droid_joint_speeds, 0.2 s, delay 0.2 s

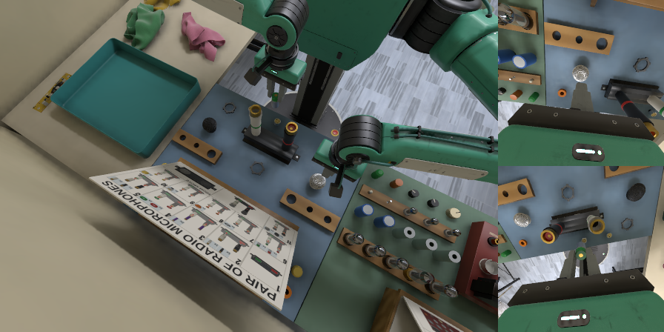R joints 118 21 -98 123 -68 79 -82, 384 -11 238, 1 0 -100, 0 -100 0, 20. L joints 98 52 -96 123 93 -87 71, 474 212 147, 0 0 -100, 1 -100 0, 0. Torso joints 581. Base. Camera 735 149 745, -26 -21 -94, -54 84 -4

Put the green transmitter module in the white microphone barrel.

[-0.04, 0.16, -0.03, -0.05, -0.05, 0.07, -0.20, 1.00, 0.00, 0.00, 0.00, 0.00, 0.00, 0.00, 0.00, 1.00, 0.001, 0.000, 0.000, 0.00]
